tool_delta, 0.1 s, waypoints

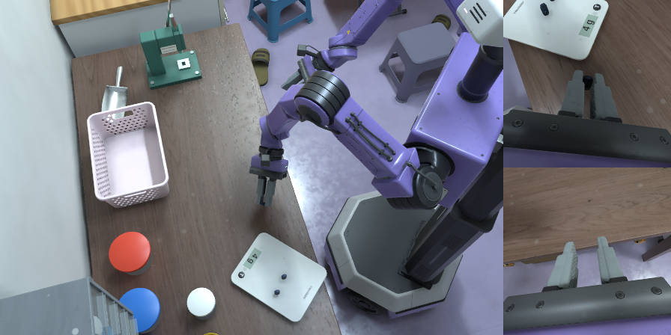R 66 1182 882, -71 68 -17, -23 1 97, 30. L -11 1247 553, -15 64 -76, -93 18 33, 15. Camera 1322, -3 88 47, 100 4 0

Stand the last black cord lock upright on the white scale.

R501500500 L530452570514533477495
